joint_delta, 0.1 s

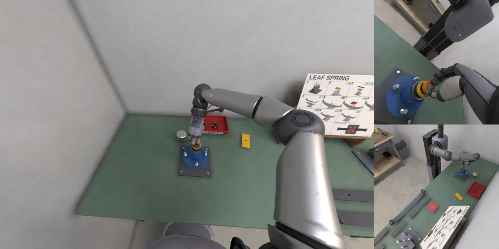R joints 108 21 67 78 143 95 64, 433 -14 196, 0 0 -100, -97 23 0, 17, tips 13 25 105, 20 54 105, 5 54 105, -8 34 56. Torso joints 836. Base. Head 4 49. Camera 129 5 646, 66 5 -75, 7 -100 0

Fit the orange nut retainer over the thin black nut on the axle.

R491498496498494493495501t500500500i500500500m500500500r500500500 B500500500
